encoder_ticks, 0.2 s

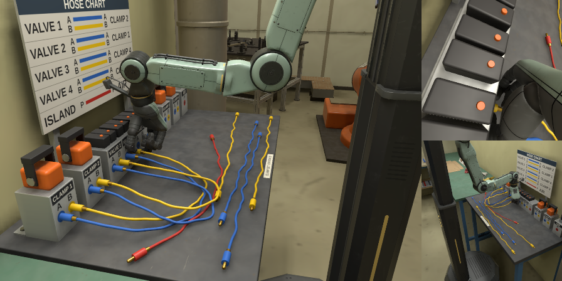R joints -7 9 87 -10 -99 116, 548 39 42, 18 42 -89, -29 -84 -45, 12, tips 22 34 129, 24 79 131, 8 52 87, -14 49 76. Torso joints 830. Base. Camera 154 866 462, 19 -90 -39, -98 -21 0
1969,2154,3041,1935,918,3364,12,22,34,129,24,79,131,8,52,87,-14,49,76,830,0,0,2048

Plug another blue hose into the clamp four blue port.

1969,2155,3041,1935,918,3364,12,22,34,128,24,79,131,8,53,89,-14,49,79,830,0,0,2048
